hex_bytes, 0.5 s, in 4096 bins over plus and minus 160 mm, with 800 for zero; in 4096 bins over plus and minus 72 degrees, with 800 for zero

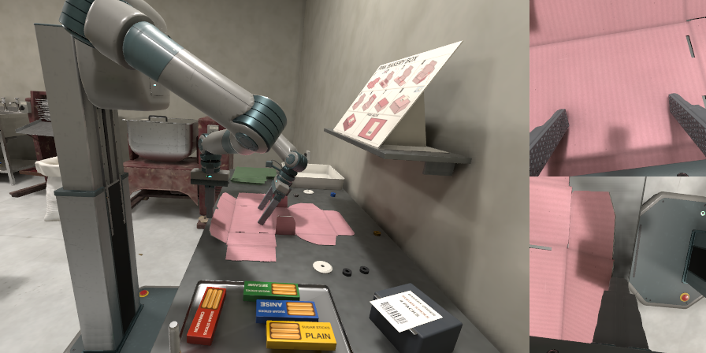R -177 406 841, -2 100 -1, -100 -2 -2, 0. L 13 442 946, -47 88 -1, -2 0 100, 127. Base. Camera 461, 2 28 96, 100 -6 0

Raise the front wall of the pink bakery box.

7FB9539BF800800800FF1800800800800800800000800800800
